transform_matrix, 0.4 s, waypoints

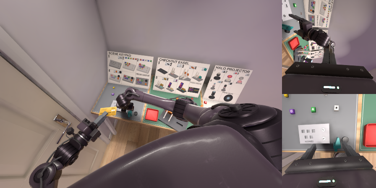R 526 -120 92, 26 -10 -96, -60 -79 -8, 90. L 406 14 343, 50 -86 -9, 17 0 98, 0. Base. Head -28 54. Camera 119 -34 843, 51 -27 -81, -46 -89 0
right matrix: 0.756 -0.601 0.257 0.526 -0.599 -0.795 -0.098 -0.120 0.263 -0.080 -0.961 0.092; gripper: 0.090
left matrix: 0.847 0.174 0.502 0.406 0.510 0.002 -0.860 0.014 -0.150 0.985 -0.087 0.343; gripper: 0.000
base: 0.000 0.000 0.000
head: -0.483 0.948

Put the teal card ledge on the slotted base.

right matrix: 0.752 -0.650 0.107 0.497 -0.644 -0.760 -0.089 -0.132 0.140 -0.002 -0.990 0.096
left matrix: 0.847 0.173 0.502 0.407 0.510 0.001 -0.860 0.014 -0.150 0.985 -0.088 0.343
